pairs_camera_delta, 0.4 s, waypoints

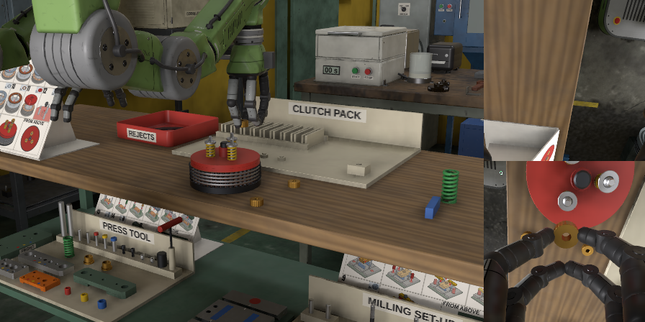R 16 -83 1209, 2 96 27, 38 -26 89, 20, tips 19 -16 147, 18 20 147, -18 7 143, -18 -6 143. L -335 -107 1351, 2 96 27, -48 25 -84, 126, tips 18 91 135, 18 -91 136, -18 -90 136, -18 91 136. Base. Camera 1302, -2 -96 -28

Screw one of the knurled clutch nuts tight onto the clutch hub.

R: position x=-17 y=-2 z=+9 rotation rx=+0.3 ry=+6.3 rz=+2.0 grip=-14 thumb thumb_x=+0 thumb_y=+11 thumb_z=-4 index index_x=+0 index_y=-17 index_z=-5 middle middle_x=+0 middle_y=-3 middle_z=-2 ring ring_x=+0 ring_y=+3 ring_z=-2 | L: position x=+0 y=+0 z=+0 grip=-1 thumb thumb_x=+0 thumb_y=+0 thumb_z=+0 index index_x=+0 index_y=+1 index_z=+0 middle middle_x=+0 middle_y=+0 middle_z=+0 ring ring_x=+0 ring_y=+0 ring_z=+0
